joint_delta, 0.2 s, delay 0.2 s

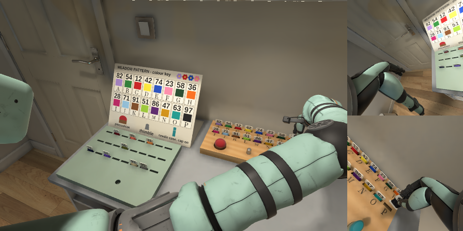R joints 49 111 -73 65 139 -36 4, 417 -756 104, 0 0 -100, 82 -57 0, 0, tips 14 35 104, 21 44 105, 6 42 105. L joints 148 70 -94 121 -115 103 -123, 447 123 344, 0 1 -100, -98 -19 0, 81, tips 13 10 103, 18 -89 104, 3 -90 105. Torso joints 162. Base. Camera -72 -242 639, 80 -12 -59, -18 -98 -5

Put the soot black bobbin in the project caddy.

R478508463534627615304500t502517493i498492497m498490494
